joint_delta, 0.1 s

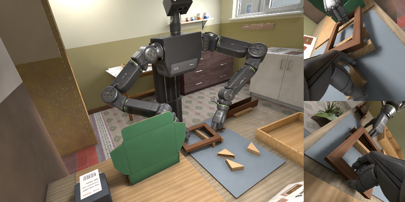R joints 3 59 -36 119 -117 53 135, 354 -212 870, 11 -14 -98, 19 98 -11, 18, tips 12 24 104, 19 55 105, 4 55 104, -9 36 47, -18 35 43. L joints 78 29 -128 109 37 -29 41, 363 34 846, -4 12 -99, -32 94 13, 63, tips 13 -1 104, 20 -78 105, 5 -76 105, -8 -34 55, -18 -33 50. Torso joints 831. Base. Camera 909 -594 1442, -82 36 -43, 46 88 -13

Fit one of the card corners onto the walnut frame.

R500501500500502500500485t502526490i498486495m500486494r500500500l501499501 L503493496497509498498478t500488500i500513500m500512500r500500499l500500500 B500500500
